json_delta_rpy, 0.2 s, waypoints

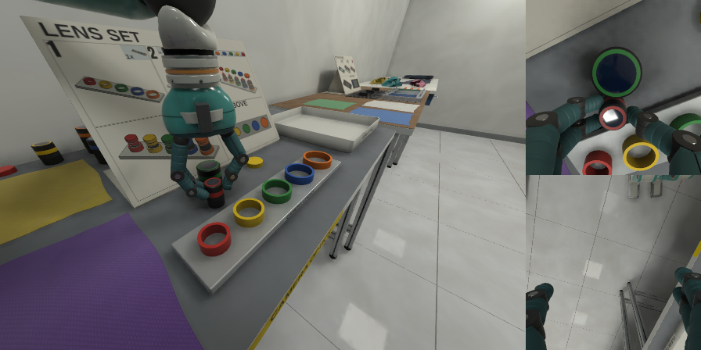R 412 -295 255, 1 0 -100, 0 100 0, 126, tips 0 -75 146, 12 74 147, -12 74 147. L 387 188 41, 1 1 -100, 68 -73 0, 22, tips 0 21 145, 12 -18 147, -12 -18 146. Base. Head 20 32. Camera 189 31 210, 80 29 -53, 34 -94 0

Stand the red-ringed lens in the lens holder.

{"left": {"position": {"x": 0.0, "y": 0.0, "z": 8.0}, "grip": 0.06, "thumb": {"thumb_x": 0.0, "thumb_y": -7.4, "thumb_z": -2.1}, "index": {"index_x": 0.0, "index_y": 6.5, "index_z": -1.6}, "middle": {"middle_x": 0.0, "middle_y": 5.3, "middle_z": -1.8}}, "head": {"pan": -0.1, "tilt": 0.0}}
